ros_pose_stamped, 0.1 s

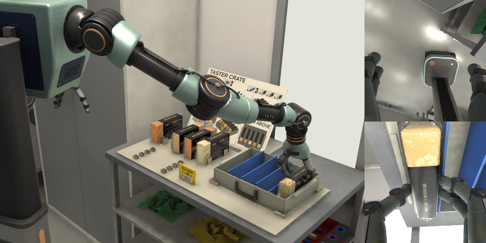R 405 -740 103, 23 -9 -97, 39 92 1, 37, tips 0 -28 145, 12 26 147, -12 27 147. L 524 214 160, -1 0 -100, 0 -100 0, 126, tips 0 75 145, 12 -74 147, -12 -74 147. Base. Camera -911 -841 843, 86 33 -40, 36 -93 1
right_pose: {position: {x: 0.4052, y: -0.7400, z: 0.1030}, orientation: {x: 0.198, y: 0.973, z: -0.020, w: 0.120}}
right_gripper: {position: 0.0373}
right_thumb: {thumb_x: 0.0000, thumb_y: -0.0279, thumb_z: 0.1452}
right_index: {index_x: 0.0115, index_y: 0.0264, index_z: 0.1466}
right_middle: {middle_x: -0.0115, middle_y: 0.0265, middle_z: 0.1466}
left_pose: {position: {x: 0.5236, y: 0.2140, z: 0.1604}, orientation: {x: -1.000, y: 0.000, z: 0.004, w: 0.002}}
left_gripper: {position: 0.1261}
left_thumb: {thumb_x: 0.0000, thumb_y: 0.0751, thumb_z: 0.1454}
left_index: {index_x: 0.0115, index_y: -0.0741, index_z: 0.1465}
left_middle: {middle_x: -0.0115, middle_y: -0.0741, middle_z: 0.1465}
base: {forward: 0.0000, left: 0.0000, turn_left: 0.000}

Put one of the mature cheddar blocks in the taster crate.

right_pose: {position: {x: 0.4049, y: -0.7399, z: 0.1052}, orientation: {x: 0.198, y: 0.973, z: -0.019, w: 0.120}}
right_gripper: {position: 0.0406}
right_thumb: {thumb_x: 0.0000, thumb_y: -0.0299, thumb_z: 0.1452}
right_index: {index_x: 0.0115, index_y: 0.0278, index_z: 0.1464}
right_middle: {middle_x: -0.0115, middle_y: 0.0279, middle_z: 0.1465}
left_pose: {position: {x: 0.5237, y: 0.2136, z: 0.1606}, orientation: {x: -1.000, y: 0.000, z: 0.003, w: 0.002}}
base: {forward: -0.0001, left: 0.0000, turn_left: 0.000}
